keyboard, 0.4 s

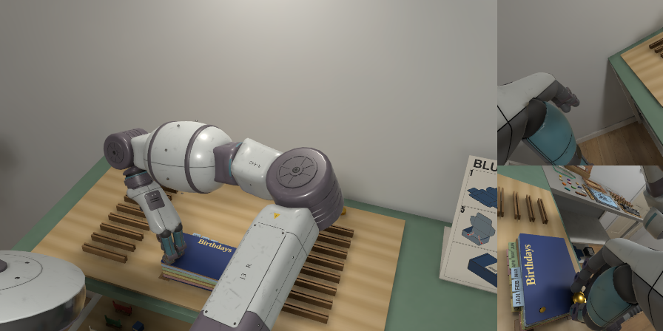R -179 900 863, 1 100 0, 50 0 -87, 14, tips 21 41 153, 34 76 154, 9 74 154. L -710 743 991, 0 100 0, -21 0 -98, 119, tips 21 13 152, 30 -130 154, 6 -130 154. Base. Camera 985, 0 61 80, 100 -1 0

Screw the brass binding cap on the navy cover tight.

R> e46 x14 thumb 1 2 -1 index 0 -2 -1 middle -1 -2 -1
